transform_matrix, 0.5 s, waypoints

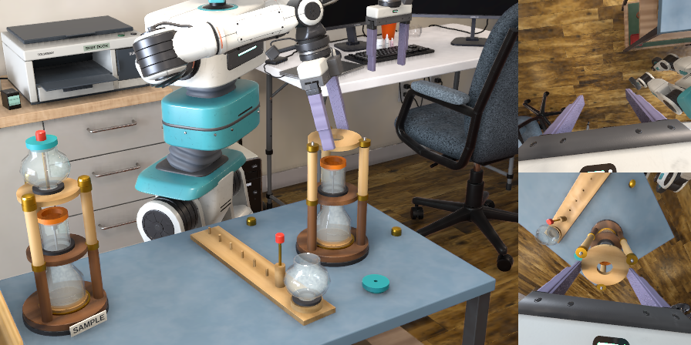R 477 -263 268, 26 3 -97, -10 99 0, 110. L 401 380 258, 0 1 -100, -54 -84 0, 100. Base. Camera 950 -1609 779, -40 83 -39, 90 43 -2
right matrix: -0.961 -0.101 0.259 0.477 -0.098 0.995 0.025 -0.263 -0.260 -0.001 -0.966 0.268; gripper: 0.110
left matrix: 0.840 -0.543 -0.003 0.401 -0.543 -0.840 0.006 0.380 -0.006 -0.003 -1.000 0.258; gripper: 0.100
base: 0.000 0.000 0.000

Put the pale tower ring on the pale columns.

right matrix: -0.961 -0.101 0.258 0.477 -0.098 0.995 0.025 -0.263 -0.260 -0.001 -0.966 0.264; gripper: 0.125
left matrix: 0.840 -0.543 -0.003 0.401 -0.543 -0.840 0.006 0.381 -0.006 -0.003 -1.000 0.258
